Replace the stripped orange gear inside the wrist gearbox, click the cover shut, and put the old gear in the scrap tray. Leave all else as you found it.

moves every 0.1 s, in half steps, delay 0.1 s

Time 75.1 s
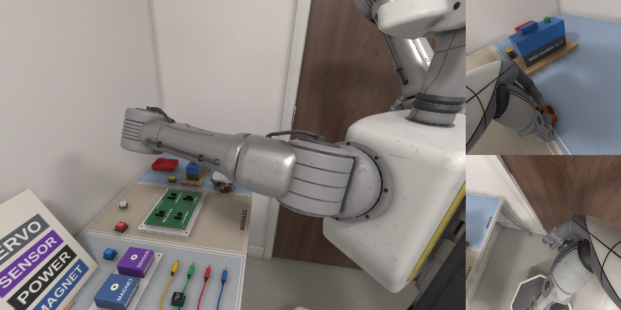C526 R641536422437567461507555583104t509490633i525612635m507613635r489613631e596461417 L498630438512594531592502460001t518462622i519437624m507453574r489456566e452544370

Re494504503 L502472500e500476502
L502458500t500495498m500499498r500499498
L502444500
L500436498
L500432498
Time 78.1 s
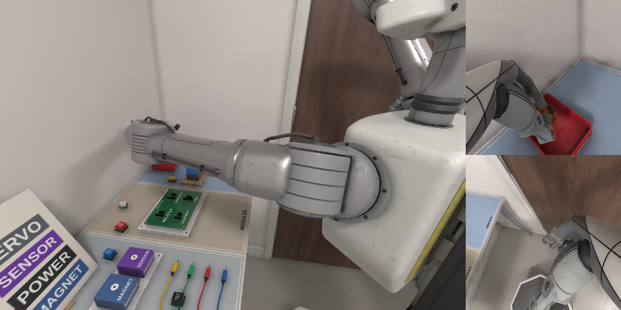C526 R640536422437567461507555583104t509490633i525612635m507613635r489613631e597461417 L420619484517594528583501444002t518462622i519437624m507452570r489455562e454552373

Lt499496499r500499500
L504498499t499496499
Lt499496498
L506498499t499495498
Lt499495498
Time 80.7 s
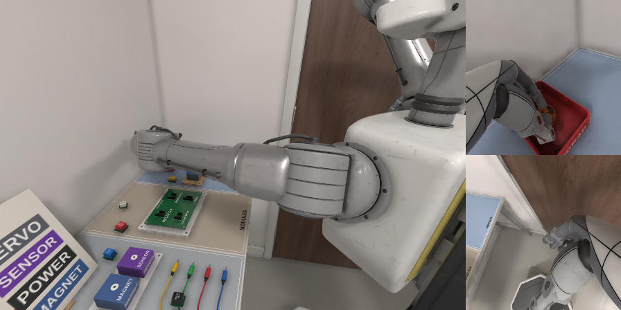C526 R641536422437567461507555583104t509490633i525612635m507613635r489613631e597461417 L421629485517594528583502444002t518462622i519437624m507452570r489454562e456558375

Lt500500499i500500501
Lt500501500i500499500
hold
Lt500501500i500499499
Lt500501500i500499500
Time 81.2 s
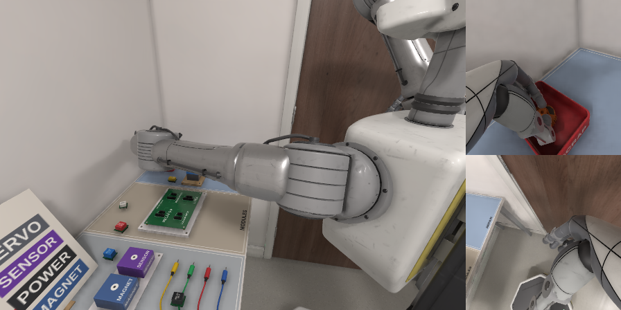C526 R641536422437567461507555583104t509490633i525612635m507613635r489613631e596461417 L421629485517594528583502445004t517464622i519435624m507452570r489454562e456558375

Lt499505500i499495500m500500501
Lt499506500i499494500m500501505r500502504
Li499495500m500500506r500502507
Lm500500506r500502507
Lm500501505r500501505
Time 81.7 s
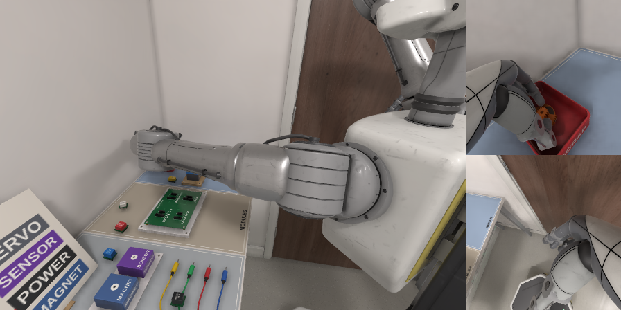C526 R641536422437567461507555583104t509490633i525612635m507613635r489613631e596461417 L421629485517594528583502444013t516470622i518429624m507452575r490456567e456558375

Lm500501504
L504482497m500500502r500500502
L504454497m500500501
L504426497t499504501i499496500m500500501
L504408497t499507500i499493499
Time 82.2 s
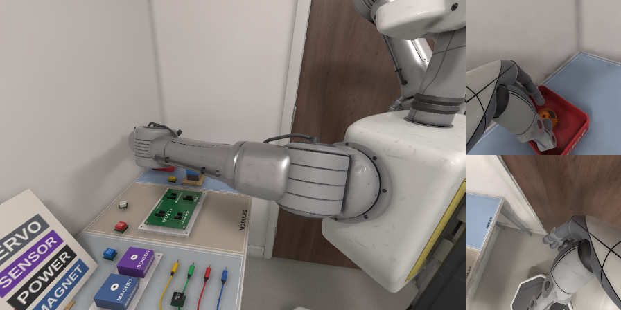C526 R640536422437567461507555583104t509490633i525612635m507613635r489613631e597461417 L421623485517594529583502445013t516470622i518428624m507453579r489457571e455555374

L511406489500500502500t499510500i499491499
L521410473504500503500t498510503i499490503
L530420456509500507500t498510505i499489507
L540432440511502509500t498509507i500491507
L542448440511502507500
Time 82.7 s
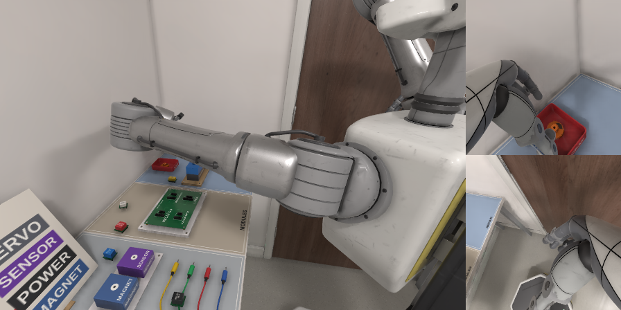C526 R641536422437567461507555583104t509490633i525612635m507613635r489613631e597461417 L425601479513593534583508445036t514485626i516412629m507453580r489457571e449539365

L536460451509500505500t499504503
L524476469504500503500t500501501
L512488486
hold
hold
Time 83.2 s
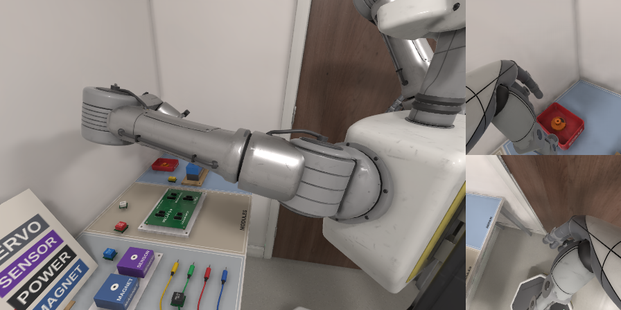C526 R641536422437567461507555583104t509490633i525612635m507613635r489613631e596461417 L431594470509592539583515446042t512489631i517409631m507453580r489457571e444529352

hold
L504498497
hold
hold
hold
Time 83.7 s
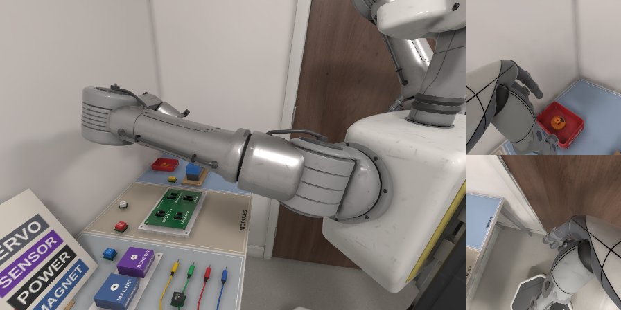C526 R641536422437567461507555583104t509490633i525612635m507613635r489613631e596461417 L431594470509592539583514446042t512489630i517409631m507453580r489457571e444529352

hold
hold
hold
hold
hold
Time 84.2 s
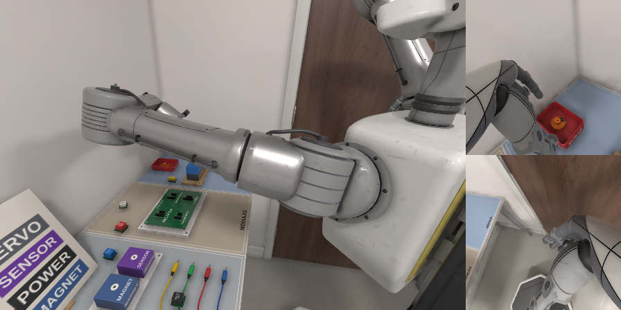C526 R640536422437567461507555583104t509490633i525612635m507613635r489613631e596461417 L431594470509592539583514446042t512489630i517409631m507453580r489457571e444529352

done
